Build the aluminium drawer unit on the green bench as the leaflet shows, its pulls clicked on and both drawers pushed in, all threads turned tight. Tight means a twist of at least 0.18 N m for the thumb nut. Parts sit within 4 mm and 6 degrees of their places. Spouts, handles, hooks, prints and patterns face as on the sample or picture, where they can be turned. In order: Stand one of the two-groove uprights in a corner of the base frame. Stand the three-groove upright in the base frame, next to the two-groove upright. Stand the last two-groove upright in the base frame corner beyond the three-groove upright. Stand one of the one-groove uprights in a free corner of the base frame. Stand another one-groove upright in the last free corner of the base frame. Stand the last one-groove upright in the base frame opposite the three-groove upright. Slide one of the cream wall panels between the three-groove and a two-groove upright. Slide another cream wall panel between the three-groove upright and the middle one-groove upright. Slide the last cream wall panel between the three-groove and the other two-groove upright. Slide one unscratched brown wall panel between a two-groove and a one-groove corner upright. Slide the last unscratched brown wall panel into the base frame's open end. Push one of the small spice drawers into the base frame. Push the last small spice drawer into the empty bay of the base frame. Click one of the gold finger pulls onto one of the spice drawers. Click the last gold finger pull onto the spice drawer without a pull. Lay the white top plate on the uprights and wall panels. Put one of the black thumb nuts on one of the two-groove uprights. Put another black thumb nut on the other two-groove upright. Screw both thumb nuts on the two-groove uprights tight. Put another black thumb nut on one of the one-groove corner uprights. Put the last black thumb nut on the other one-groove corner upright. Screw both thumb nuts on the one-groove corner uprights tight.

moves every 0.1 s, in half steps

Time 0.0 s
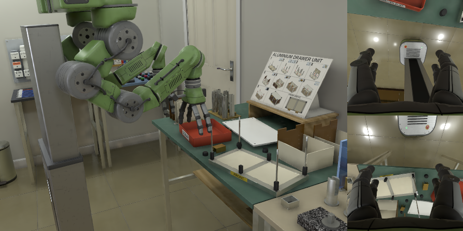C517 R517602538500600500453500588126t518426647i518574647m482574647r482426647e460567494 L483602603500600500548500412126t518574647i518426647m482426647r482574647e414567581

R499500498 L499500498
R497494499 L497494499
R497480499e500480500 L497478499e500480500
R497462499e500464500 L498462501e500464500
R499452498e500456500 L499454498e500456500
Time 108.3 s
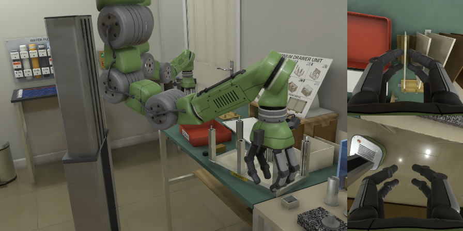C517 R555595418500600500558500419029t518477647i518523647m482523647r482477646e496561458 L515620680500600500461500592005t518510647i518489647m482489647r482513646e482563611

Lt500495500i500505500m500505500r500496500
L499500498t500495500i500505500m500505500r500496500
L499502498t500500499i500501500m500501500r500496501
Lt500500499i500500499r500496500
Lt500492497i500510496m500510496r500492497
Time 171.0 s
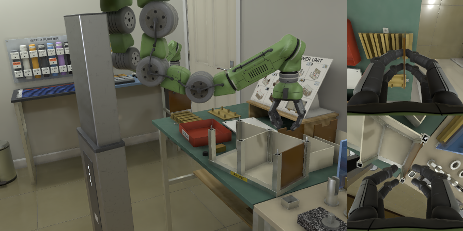C517 R593595508500600500588500453029t518477647i518523647m482523647r482477646e522561519 L499610719500600500462500593000t519504646i518492646m482492645r482505645e464561651

L540472473500522500500
L561476459498536501500
L582476442498550501500
L594472429498558501500
L598470417498562501500
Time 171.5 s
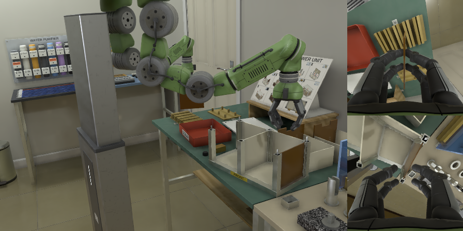C517 R594595508500600500588500453029t518477647i518523647m482523647r482477646e522561519 L519604705499600500501500600000t519504646i518492646m482492645r482505645e471558647

L597468411498564501500
L590470405497566499500
L585470401497566499500
L579470396497566499500
L574468392497564499500
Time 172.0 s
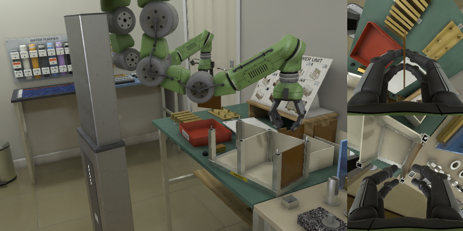C517 R594595508500600500588500453029t518477647i518523647m482523647r482477646e522561519 L542596680497600500557502582000t519504646i518492646m482492645r482505645e481552638

L568470389496564498500
L560470385496566498500
L553470382496566501500
L546470379496566501500
Re503502501 L540468377494564499500e517466454
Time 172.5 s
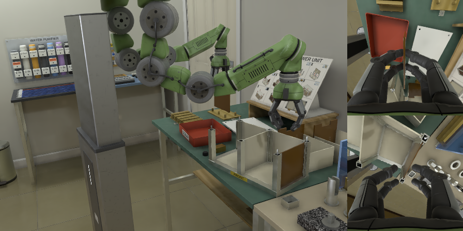C517 R594595508500600500588500453029t518477647i518523647m482523647r482477646e522561519 L557589649496600499593504536000t519504646i518492646m482492645r482505645e487545627

L533470374496566498500
L526470374496566498500
L518470372494566499500
L509468371494566499500
L502470371494566499500
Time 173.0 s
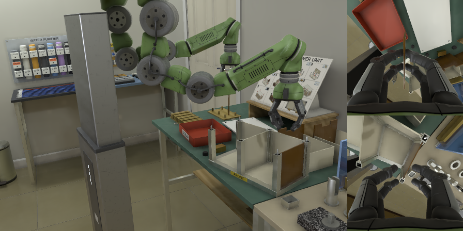C517 R594595508500600500588500453029t518477647i518523647m482523647r482477646e522561519 L562582616496600498597503477000t519504646i518492646m482492645r482505645e490538614

L495470371494566499500
L489470372494566499500
L481472375496564501500
L477478383496560501500e499488455
L477488405494550499500
